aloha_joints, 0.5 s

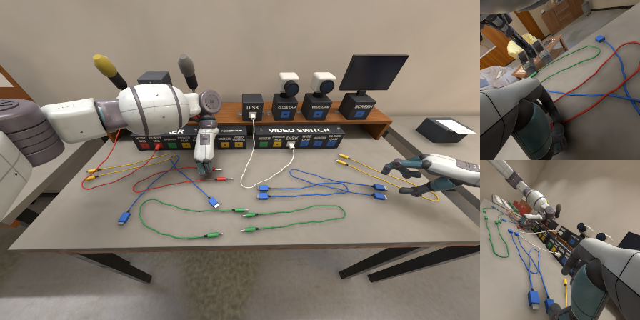R joints 116 101 -100 106 161 -45 -92, 565 -502 65, 30 40 -87, 52 69 50, 40, tips 22 17 145, 22 100 147, 9 54 93. L joints 119 34 -96 88 117 -101 -122, 672 132 -2, 1 0 -100, 100 5 1, 0, tips 24 -48 133, 27 -69 134, 9 -54 84. Torso joints 328. Base. Head 0 45. Camera 246 0 480, 71 0 -71, 0 -100 0
[2.078, 0.593, -1.681, 1.535, 2.041, -1.763, -2.134, 0.00, 0.024, -0.048, 0.133, 0.027, -0.069, 0.134, 0.009, -0.054, 0.084, 2.027, 1.760, -1.747, 1.850, 2.809, -0.784, -1.599, 0.33, 0.022, 0.017, 0.145, 0.022, 0.100, 0.147, 0.009, 0.054, 0.093, 0.328, 0.000, 0.000, 0.000, 0.000, 0.785]

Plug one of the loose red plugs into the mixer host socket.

[2.126, 0.672, -1.648, 1.599, 2.113, -1.756, -2.030, 0.00, 0.025, -0.055, 0.129, 0.028, -0.062, 0.131, 0.009, -0.056, 0.079, 2.026, 1.760, -1.747, 1.852, 2.808, -0.782, -1.599, 0.33, 0.022, 0.017, 0.145, 0.022, 0.099, 0.146, 0.009, 0.054, 0.093, 0.329, 0.000, 0.000, 0.000, 0.001, 0.785]
